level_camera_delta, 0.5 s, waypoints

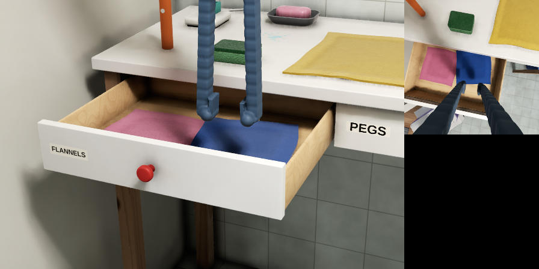R 34 468 1123, -2 100 -1, 93 1 -36, 50. Camera 1314, -1 42 91, 100 3 0

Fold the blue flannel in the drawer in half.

R594537569504486498504
